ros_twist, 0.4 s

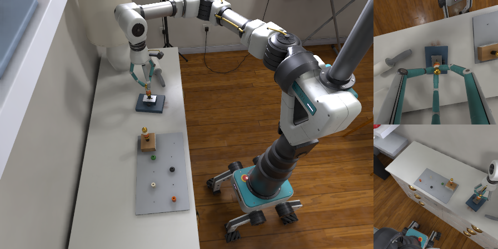R 523 -410 936, 0 0 -100, 80 61 0, 13, tips 0 -10 198, 15 7 199, -10 7 199. Camera 533 337 1689, -14 -54 -83, -96 26 -1

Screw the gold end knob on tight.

twist: {linear: {x: 0.000, y: 0.002, z: 0.001}, angular: {x: 0.00, y: -0.01, z: 1.76}}
gripper: {position: 0.019}
thumb: {thumb_x: -0.001, thumb_y: -0.021, thumb_z: 0.003}
index: {index_x: 0.038, index_y: 0.013, index_z: 0.011}
middle: {middle_x: -0.026, middle_y: 0.016, middle_z: 0.009}
